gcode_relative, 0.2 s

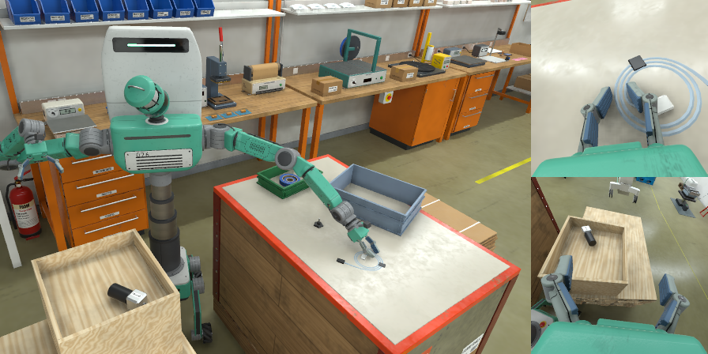R 373 -426 1222, 84 22 -50, 26 -96 2, 116. L 656 849 906, 67 48 -57, 59 -81 0, 25. Base. Camera 1877 -13 2041, -83 25 -50, 25 97 6

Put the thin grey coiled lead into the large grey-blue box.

T1 G91 G1 X0.4 Y0.8 Z0.1
T2 G91 G1 X-3.0 Y2.0 Z19.4 A0.0 B0.0 C0.0 S0.5
